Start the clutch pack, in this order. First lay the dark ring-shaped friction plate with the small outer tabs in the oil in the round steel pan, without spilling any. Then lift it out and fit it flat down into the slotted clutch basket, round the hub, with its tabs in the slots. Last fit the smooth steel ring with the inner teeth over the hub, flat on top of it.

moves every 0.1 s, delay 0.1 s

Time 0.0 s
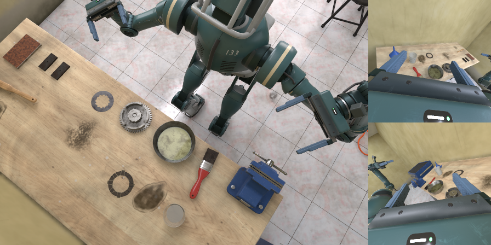C575 R434698385532507406410532471110e435767442 L565666289411529466463494593110e641720305

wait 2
R499500498500500499500
R498500495500499498500
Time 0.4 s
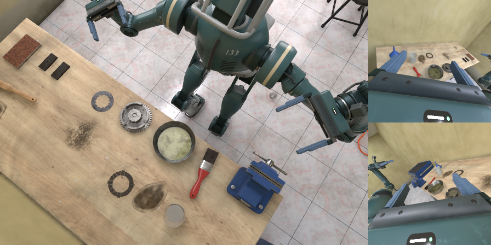C575 R434698385532507406410532471110e435767442 L565666289411529466463494593110e641720305

R496500491500499497500e499500494
R494500487500498496500e498501490
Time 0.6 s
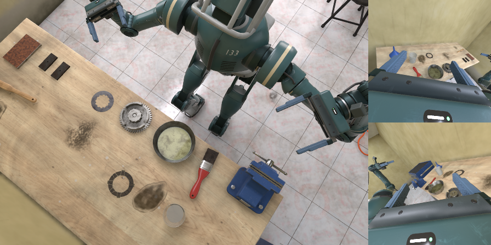C575 R433698383533506406411534471110e435767442 L565666289411529466463494593110e641720305

R493500484500498494500e498501489
R493501480500497493500e498501488
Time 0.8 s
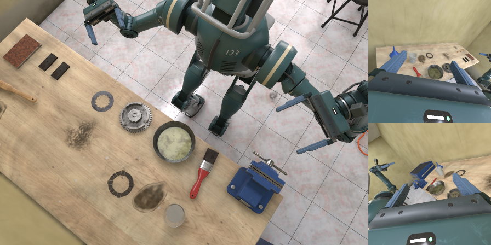C575 R432698380535505406412537469110e435767439 L565666289411529466463494593110e641720305

R492501475501497492500e497500485
R492502470501496491500e497499483
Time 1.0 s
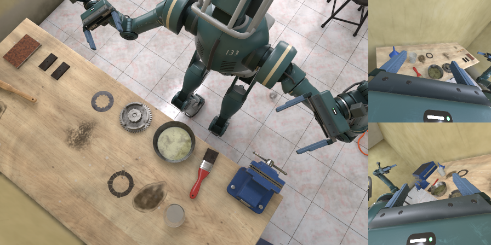C575 R430698376537503407415542468110e434767437 L565666289411529466463494593110e641720305

R493503466502496491500e497499481
R494505461503496491500e497498479
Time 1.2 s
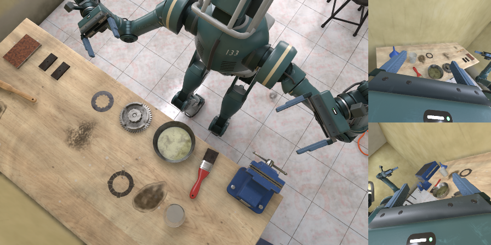C575 R428699369540502408419548466110e433767433 L565666289411529466463494593110e641720305

R496507456504496491500e497497477
R499508452505496491500e497496476
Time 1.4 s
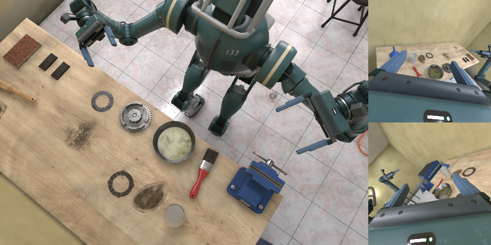C575 R427700360543502410424554464110e433766429 L565666289411529466463494593110e641720305

R503510448506496492500e497495475
R507513444508496492500
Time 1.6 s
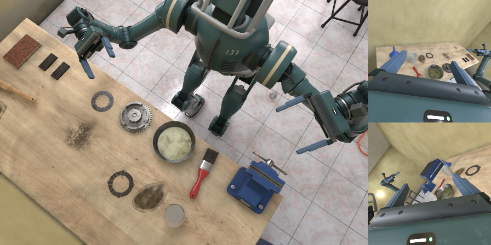C575 R428702350546502411429560464110e432766424 L565666289411529466463494593110e640720304

R511516441509496493500
R516518439510496495500
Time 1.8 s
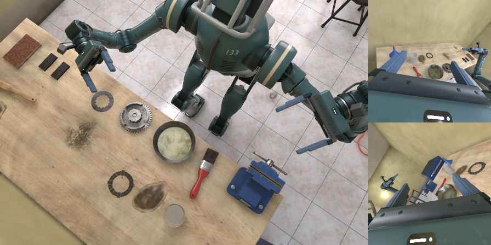C575 R429705337549506413433566466110e432764418 L565666289411529466463494593110e640721304

R521521439511497498500e498489472
R525524439511498500500e498487473
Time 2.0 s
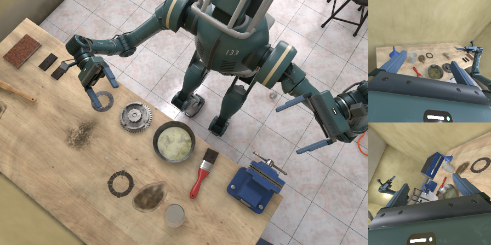C575 R433709324552510415436571469110e431762411 L565666289411529466463494593110e641720304

R527528440512498501500e499486473
R529531443513499503500e500484472
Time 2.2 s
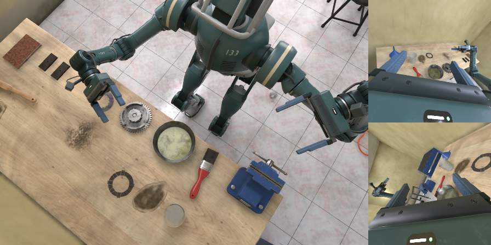C575 R439715311554518418436573474110e431759406 L565666289411529466463494593110e641720305

R530534447513499506500e501483473
R530536451512500508500e502482474
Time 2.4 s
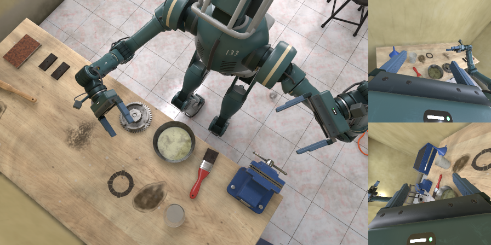C575 R445722299554527420435573481110e431756399 L565666289411529466463494593110e641720305

R528539456512501510500e503482476
R525540460511502512500e503480477
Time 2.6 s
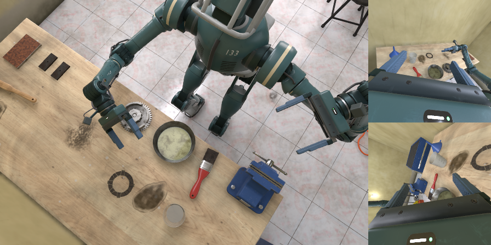C575 R452730289552538423430570487110e432752394 L565666289411529466463494593110e641720305

R519540465510502514500e503479478
R514539470509502516500e504479479
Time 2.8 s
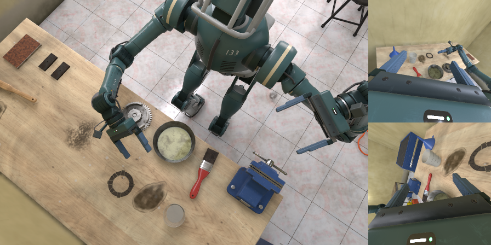C575 R457738281547548426424564493110e432748389 L565666289411529466463494593110e641720305

R508538475508503516500e504480481
R503535478507503517500e504479483
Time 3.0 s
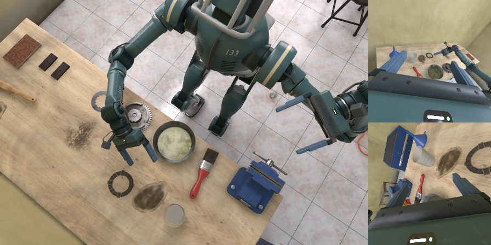C575 R459747275540558429416555498110e433744384 L565666289411529466463494593110e641720305

R498532482506503517500e505481484
R493527484505503517500e505481486
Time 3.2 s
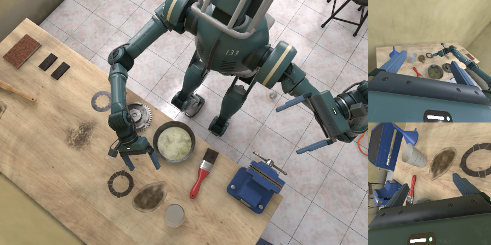C575 R459754271531566432410544502110e434739380 L565666289411529466463494593110e641720305

R489524487504503516500e505483488
R486519489503502516500e505484489
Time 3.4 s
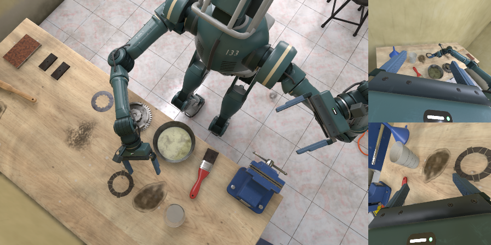C575 R458759267521572433406533506110e436735377 L565666289411529466463494593110e641720305

R486515491502502515500e504485491
R485512493502502513500e504488493
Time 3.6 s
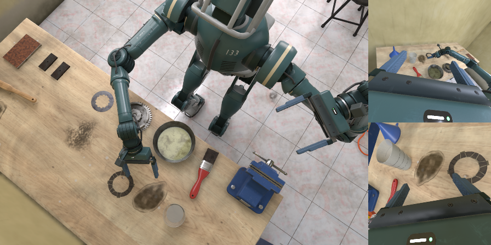C575 R455763265512575435403521507110e437732375 L565666289411529466463494593110e641720305

R485509494501502512500e504490493
R487506495501502510500e503490496
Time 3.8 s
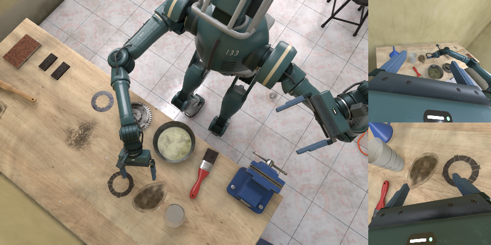C575 R451766264504576436401512509110e438729373 L566666289411529466463494593110e641720305

R489504497501501508500e502490496
R491502497500501506500
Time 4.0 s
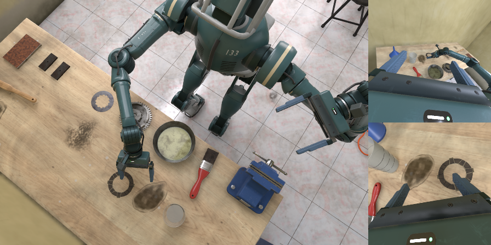C575 R449767263497577436401505510110e438727372 L565666289411529466463494593110e641720305

R494501498500500504500
hold
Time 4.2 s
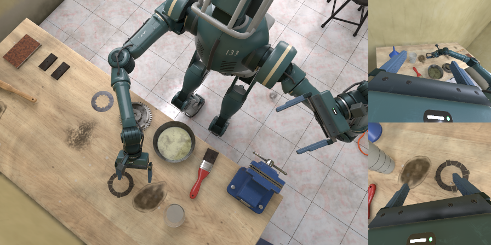C575 R447767262494577436401501511110e439726371 L565666289411529466463494593110e641720305

hold
hold
R499503499500501500460
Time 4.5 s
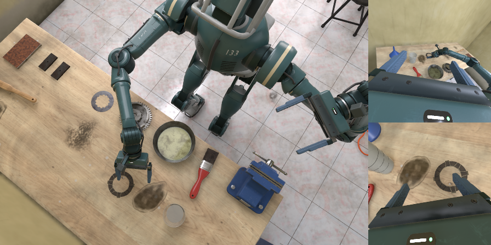C575 R446767262493577436401500510110e439726371 L565666289411529466463494593110e641720305

R497507497500501500460
R494513494500501500460
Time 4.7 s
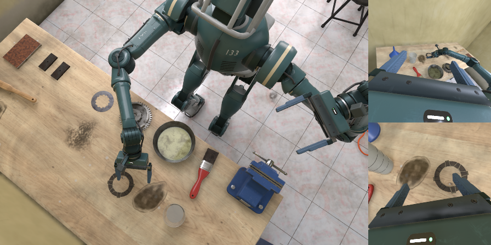C575 R446768262493577436401500511106e439726371 L565666289411529466463494593110e641720305

R492518492500501500460
R491521490500501500460
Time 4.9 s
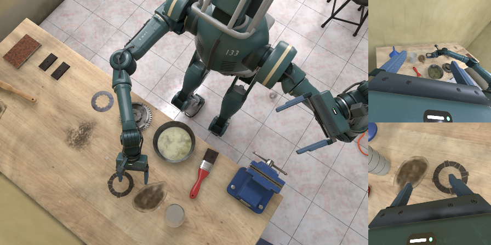C575 R445771261492577436401500512088e440727370 L565666289411529466463494593110e641720305

R492522490500501500460
R494519492
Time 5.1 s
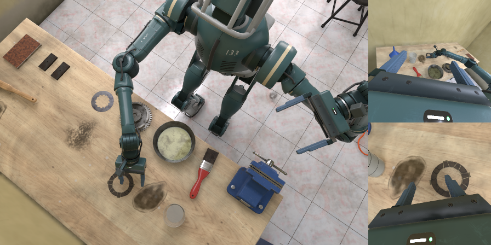C575 R443775258492577436401500512070e443729369 L565666289411529466463494593110e641720305

R496515494
R498509496
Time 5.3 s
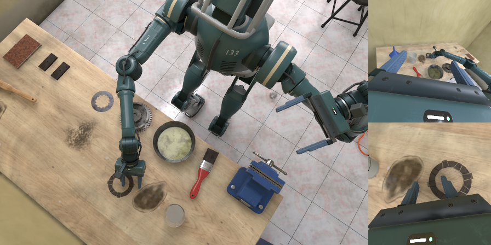C575 R442779257492577437401500513052e445731367 L565666289411529466463494593110e641720305

R499506498
hold
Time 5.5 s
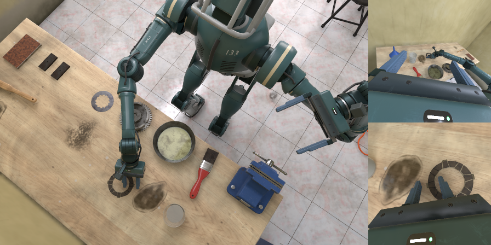C575 R441781256492577436401500513043e447732366 L566666289411529466463494593110e641720305

R500503499500501500500
hold
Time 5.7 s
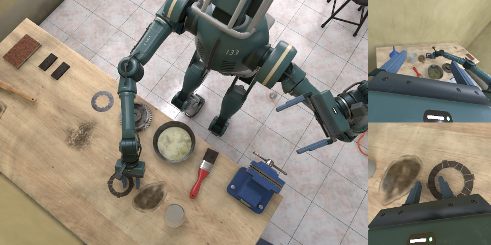C575 R441781256491577436401500513043e447732366 L566666289411529466463494593110e641720305

hold
hold
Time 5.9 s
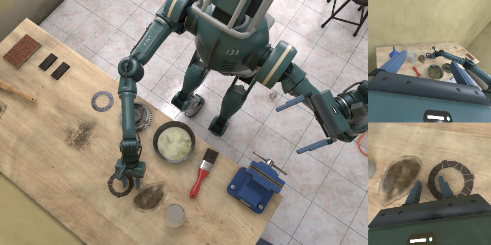C575 R441781256491577436401500514043e447732366 L566666289411529466463494593110e641720305

R500503500500499500460
R500503500500499500460
R499503500500500500462
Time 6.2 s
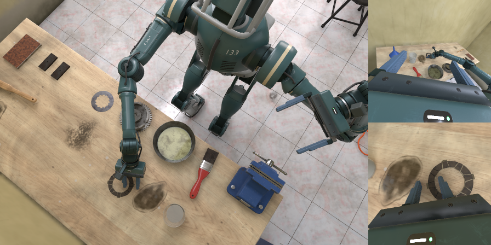C575 R441781256491576436401500514038e447732366 L566666289411529466463494593110e641720305

hold
hold
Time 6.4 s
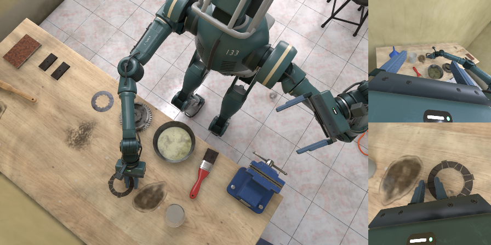C575 R441781256491576436401500513023e447732366 L566666289411529466463494593110e641720305

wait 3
R500499500
R500495500
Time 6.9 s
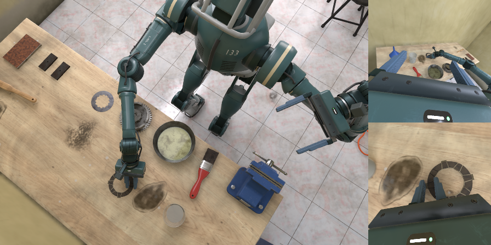C575 R441781256491576436401500514022e447732366 L566666289411529466463494593110e641720305

R502485502
R505475504501499500500
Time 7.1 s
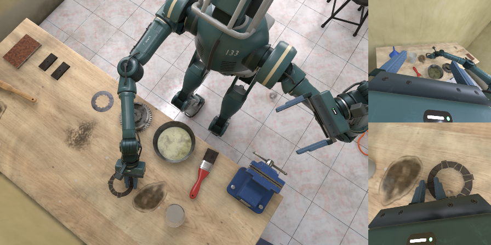C575 R441781256491576436401500514022e447732366 L565666289411529466463494593110e641720305

R509467507
R513462510501499500500
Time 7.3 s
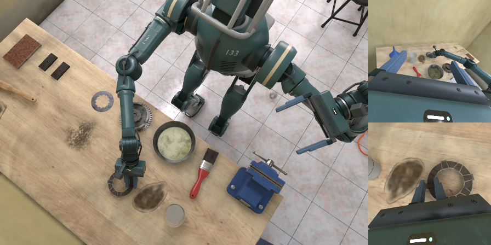C575 R442775257491577436401500513022e445729367 L565666289411529466463494593110e641720305

R518461513501498500500
R522463516501498500500
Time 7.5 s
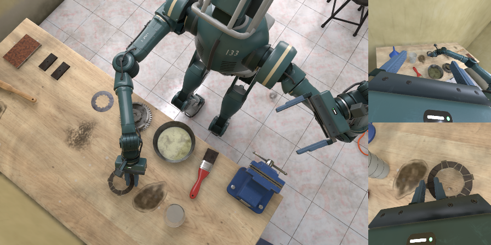C575 R445767259492577437401500512022e442725368 L565666289411529466463494593110e641720305

R527470520502497500500
R531478523502497500500
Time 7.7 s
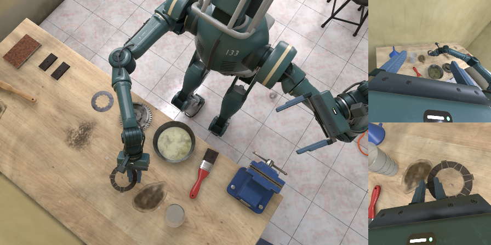C575 R450759262493577437401500511022e440721370 L565666289411529466463494593110e641720305

R535488526502496500500
R539496528502496500500
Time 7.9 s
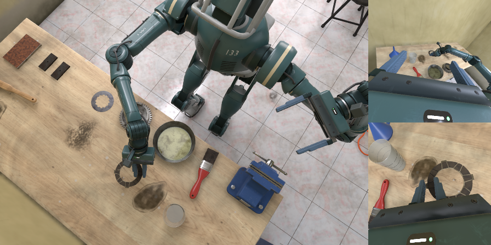C575 R456754267494578438400499509022e438719372 L565666289411529466463494593110e641720305

R541500529503496500500
R542501530503496500500
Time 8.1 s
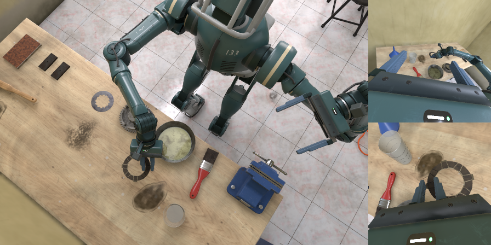C575 R464753273496579439400499506022e436718374 L565666289411529466463494593110e641720305

R542502531503495500500e498495502
R542503531502495499500e501495499
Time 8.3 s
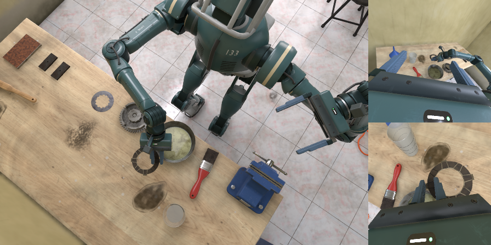C575 R473753279498580440400499503022e435717375 L565666289411529466463494593110e641720305

R541506529502496499500
R539510528502496500500
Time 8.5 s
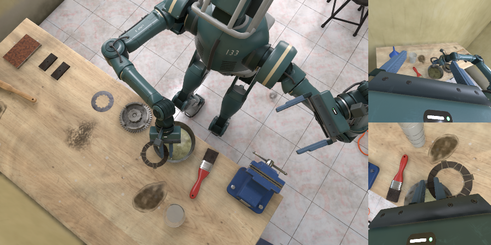C575 R482753286500581441400499499022e435716375 L565666289411529466463494593110e640720304

R535514525502496500500
R529515521502497500500
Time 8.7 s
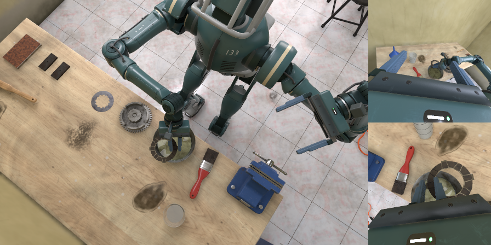C575 R490755291502582442400500497022e436717374 L565666289411529466463494593110e641721304

R520513514502498500500
R513508509501498500500
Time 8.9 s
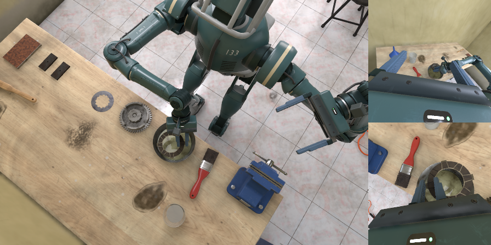C575 R497758296503582443400500494022e437718373 L565666289411529466463494593110e641720304

R506504504
R502502501
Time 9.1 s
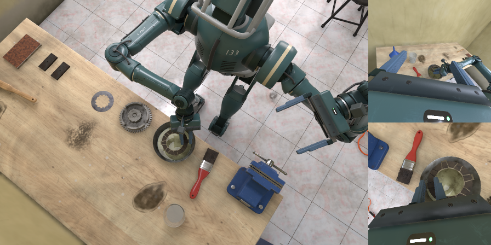C575 R500760298503583444400499493022e437719372 L565666289411529466463494593110e641720304

hold
hold
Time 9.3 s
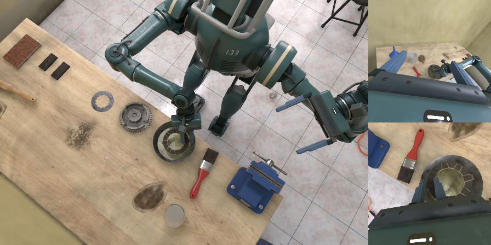C575 R500761298504583444400500493022e438719372 L565666289411529466463494593110e641720304

R498502501
R496505502
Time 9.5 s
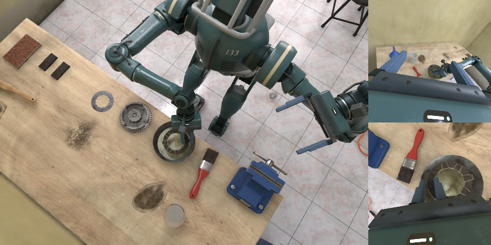C575 R500761298504583444400500493022e438719372 L566666289411529466463494593110e641720304

R495510503
R495514503
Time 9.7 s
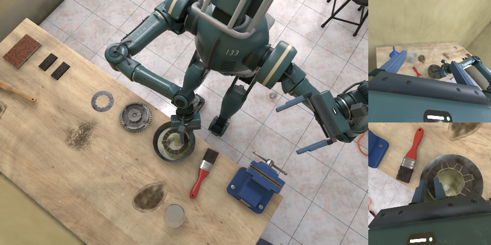C575 R500762299504583444400500493022e437720373 L566666289411529466463494593110e641720304

R495518503
R496521503500500499500
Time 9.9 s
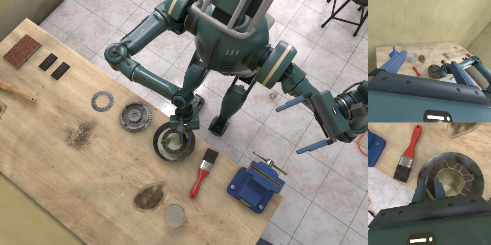C575 R499765299504583444400500493022e436722374 L565666289411529466463494593110e641720304

R498522502
R500520500
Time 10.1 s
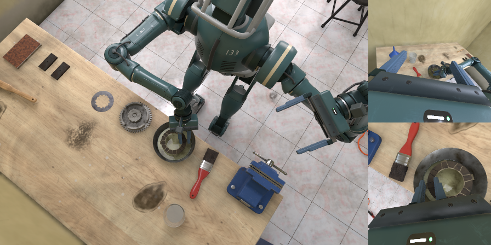C575 R498769300504583444400500493022e435724375 L565666289411529466463494593110e641720304

R500518500
R500515500e501505500
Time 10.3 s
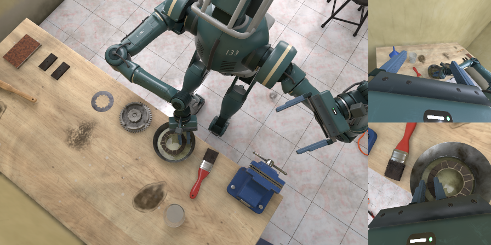C575 R497774300504583444400500493022e435727375 L565666289411529466463494593110e641720304

R500512500
R500509500
